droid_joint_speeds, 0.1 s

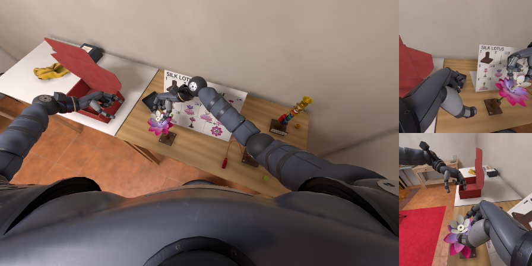R joints 33 -2 -45 74 64 -63 2, 448 179 242, -52 43 -74, 65 76 0, 23, tips 15 20 124, 15 72 125, 6 43 71, -10 41 64, -21 40 58. L joints 11 59 -19 73 120 -58 -27, 487 382 235, -15 -69 -71, -98 22 0, 46, tips 15 -5 124, 15 -88 125, 6 -44 74, -10 -40 66, -21 -39 59. Torso joints 917. Base. Head 0 66. Camera 110 1 805, 41 0 -91, 0 -100 0

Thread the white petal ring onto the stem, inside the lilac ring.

[0.00, -0.02, 0.00, -0.06, 0.02, 0.00, -0.01, 0.77, 0.000, 0.000, 0.000, 0.000, 0.000, 0.000, 0.000, 0.000, 0.000, 0.000, 0.000, 0.000, 0.000, 0.000, 0.000, 0.01, 0.00, 0.00, -0.01, 0.00, -0.01, -0.01, 0.52, 0.000, 0.000, 0.000, 0.000, 0.000, 0.000, 0.000, 0.000, 0.000, 0.000, 0.000, 0.000, 0.000, 0.000, 0.000, 0.000, 0.000, 0.000, 0.00, 0.00, 0.00]
